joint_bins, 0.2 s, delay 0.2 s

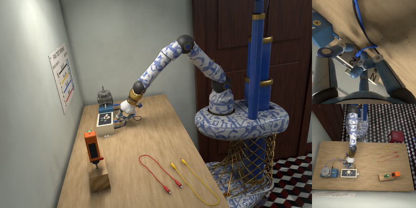R joints -14 34 -12 101 -36 17 -57, 666 -18 30, 54 -23 -81, 0 96 -27, 22, tips 0 -36 142, -18 -10 95, 1 0 139. Torso joints 413. Base. Camera 599 1304 664, -11 -92 -39, -98 15 -10

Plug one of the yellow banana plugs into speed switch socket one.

127 126 127 130 128 128 129 41 128 128 128 128 128 128 127 124 128 128 128 128 128
